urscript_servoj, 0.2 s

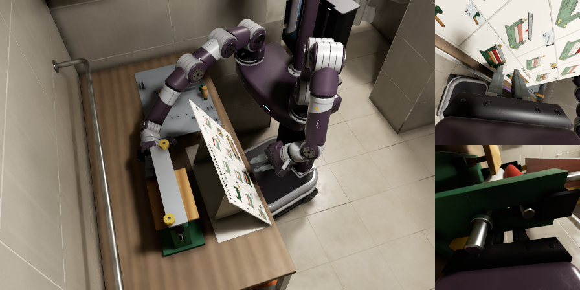R joints -11 75 12 47 -64 -65 130, 679 114 101, 42 91 0, 0 0 100, 22. L joints 51 -2 46 115 -112 -54 -89, 343 273 108, 53 -53 -66, 12 -72 68, 22. Torso joints 625. Base. Camera 804 828 1170, -29 -53 -80, -85 52 -3
servoj([-0.1880, 1.3049, 0.2113, 0.8194, -1.1086, -1.1380, 2.2696]) # right
rq_move(196) # right
servoj([0.8909, -0.0371, 0.8057, 2.0066, -1.9591, -0.9396, -1.5566]) # left
rq_move(197) # left
set_torso([0.625])
set_base([0.000, 0.000, 0.0000])

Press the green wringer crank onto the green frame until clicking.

servoj([-0.1878, 1.3062, 0.2107, 0.8183, -1.1091, -1.1386, 2.2704]) # right
set_base([0.000, 0.000, -0.0001])
